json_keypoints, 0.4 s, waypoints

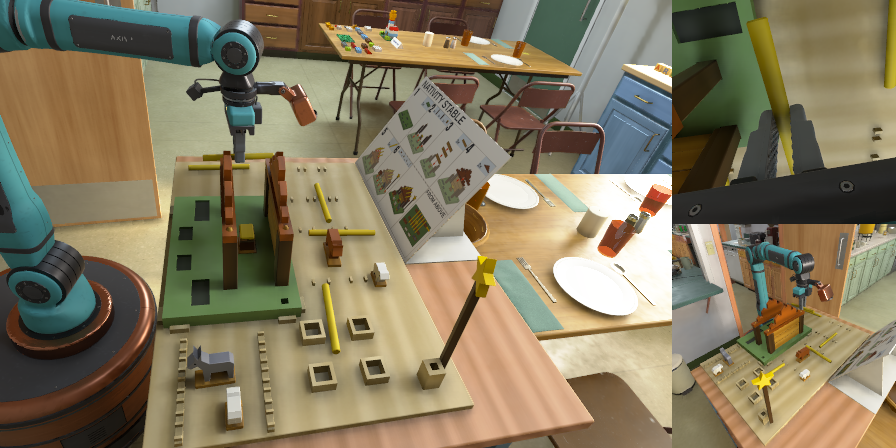R 557 28 1055, 0 1 -100, -34 94 1, 13. Base. Camera 735 -804 1530, 5 80 -60, 99 4 14
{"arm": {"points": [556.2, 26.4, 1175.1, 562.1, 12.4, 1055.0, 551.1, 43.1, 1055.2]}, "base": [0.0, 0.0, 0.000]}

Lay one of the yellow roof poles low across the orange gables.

{"arm": {"points": [598.9, -63.5, 1261.8, 601.9, -72.2, 1141.7, 596.5, -53.0, 1141.9]}}
